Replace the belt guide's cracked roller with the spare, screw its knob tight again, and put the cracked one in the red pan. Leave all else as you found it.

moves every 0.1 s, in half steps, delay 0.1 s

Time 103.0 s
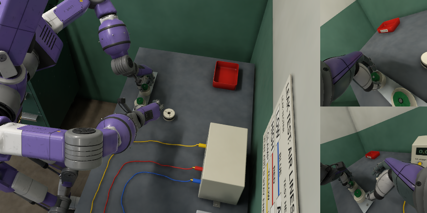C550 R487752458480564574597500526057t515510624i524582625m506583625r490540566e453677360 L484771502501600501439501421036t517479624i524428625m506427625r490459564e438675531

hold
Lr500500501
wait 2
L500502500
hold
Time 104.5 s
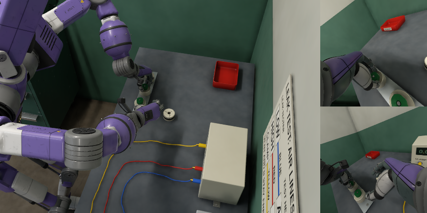C550 R487752458480564574596500526057t515510624i524582625m506583625r490540566e453677360 L483771502501600501441501419026t515476624i524435625m506435626r490460566e439675530

L500500500500542500500i500505500
L500500500499572502500t501488498i499505499m500507498r500500499
L500500500499594502500t502477494i498509497m500512496r500500497
L498500499500594500500t503467488i498514494m499516493
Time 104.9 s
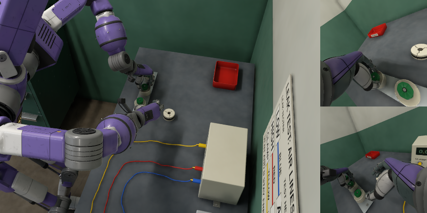C550 R487752458480564574596500526057t515510624i524582625m506583625r490540566e453677360 L484771502500600500414500449023t517475624i524437626m506437625r490460566e432674535

L498500499501580498500t500468488i498515494r500500497
L500500500500558500500t495469488i498518493m500515494r500500497e460502525
L501498498498538499500t492471489
L501498498498520499500t489471488r500500497
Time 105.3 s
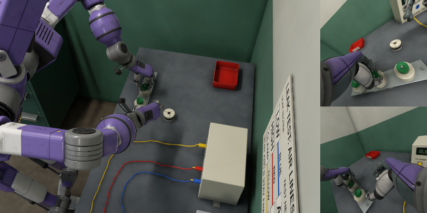C550 R487752458480564574596500526057t515510624i524582625m506583625r490540566e453677360 L483771503500600501400500499018t526471623i524437625m505440624r490460562e421673543

Lt486470488
Lt484471488m500512494r500499497
hold
Lt490477492i498513496m500509496
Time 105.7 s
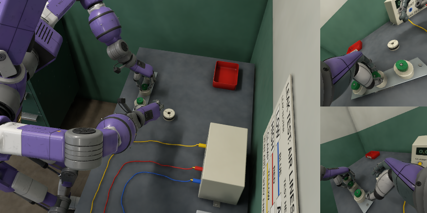C550 R487752458480564574597500526057t515510624i524582625m506583625r490540566e453677360 L483771503501600501400501503018t527471623i524437625m505440624r490459558e419673544

Lt495492499i499505499m501503499r500501501
Lt501501500i500499500m501500500
Lt500502500i500499500m501499500
Lt500502500i500498500m500498500
L499500497500502500500t499502500i500498500m500497500
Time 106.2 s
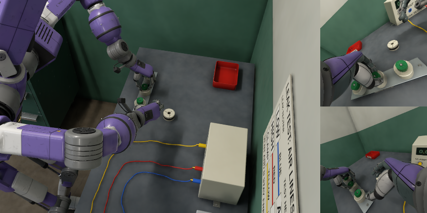C550 R487752458480564574596500526057t515510624i524582625m506583625r490540566e453677360 L483771503501600500400501504021t528473624i524435626m505439625r490460559e419673544

Lt497505500i500495500m500492500r500500502
Lt493508501i500492500m501487500r500500504
Lt491506501m502488500r500500505
Lt492503500m501494500r500500504
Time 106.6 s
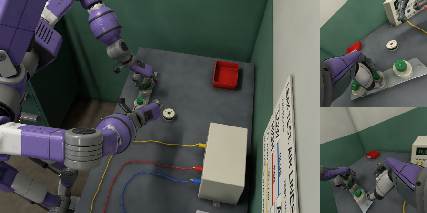C550 R487752458480564574597500526057t515510624i524582625m506583625r490540566e453677360 L483771502501600500400501505036t523479624i524428626m505428625r490460562e419673544

Lt494501500m501499500r500500503
Li500499500m500501500
L500498500t498500500
L500490500r500500501
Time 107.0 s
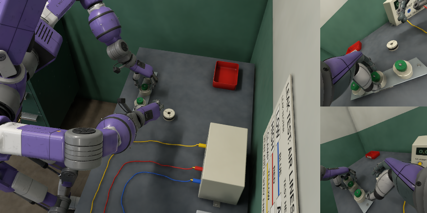C550 R487752458480564574596500526057t515510624i524582625m506583625r490540566e453677360 L483771502501600500400501505041t516481624i524426626m506425625r490460565e419673544

L500480500500498500500
L497466501502492501500
L490456503505482498500
L481454505510456491500
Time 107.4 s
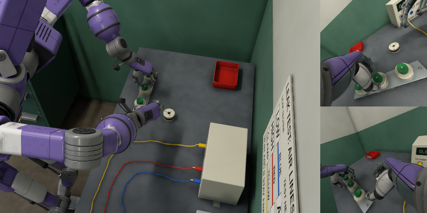C550 R487752458480564574596500526057t515510624i524582625m506583625r490540566e453677360 L483766503501600501400501501041t515481624i524426626m506425625r490460566e418670544

L469456509515430484500
L463466512517414479500
L464478510516412476500
L464488510513414471500
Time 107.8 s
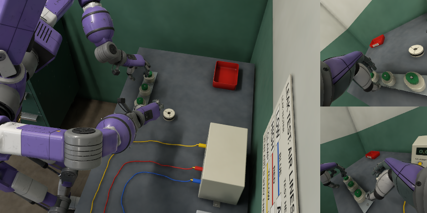C550 R486752458480564574596500526057t515510624i524582625m506583625r490540566e453677360 L477757505510599514414515452041t515481624i524426626m506425625r490460566e420670543

L462492509512414468500
L460496508510414463500e588520427
L462498509507416460500e572518429
L464502510504416456500e559520435
